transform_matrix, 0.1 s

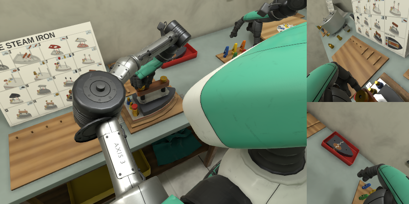R 381 -419 242, 1 -1 -100, 98 -20 1, 96, tips 15 -12 123, 24 106 124, 6 106 125, -10 40 66, -21 39 59. L 517 -51 151, 2 5 -100, -42 -91 -5, 12, tips 15 -28 124, 16 -66 126, 6 -44 75, -10 -40 66, -21 -39 59. Base. Camera 73 240 655, 53 -40 -75, -63 -78 -2
right matrix: 0.204 0.979 0.005 0.381 0.979 -0.204 -0.005 -0.419 -0.004 0.006 -1.000 0.242; gripper: 0.096; thumb: 0.015 -0.012 0.123; index: 0.024 0.106 0.124; middle: 0.006 0.106 0.125; ring: -0.010 0.040 0.066; little: -0.021 0.039 0.059
left matrix: 0.908 -0.419 0.021 0.517 -0.420 -0.907 0.046 -0.051 -0.001 -0.050 -0.999 0.151; gripper: 0.012; thumb: 0.015 -0.028 0.124; index: 0.016 -0.066 0.126; middle: 0.006 -0.044 0.075; ring: -0.010 -0.040 0.066; little: -0.021 -0.039 0.059
base: 0.000 0.000 0.000

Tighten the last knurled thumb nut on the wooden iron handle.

right thumb: 0.015 -0.013 0.123; middle: 0.006 0.107 0.125
left matrix: 0.906 -0.422 0.021 0.517 -0.423 -0.905 0.044 -0.051 0.001 -0.049 -0.999 0.152; gripper: 0.000; thumb: 0.016 -0.041 0.120; index: 0.019 -0.046 0.120; middle: 0.006 -0.044 0.072; ring: -0.010 -0.040 0.063; little: -0.020 -0.039 0.056
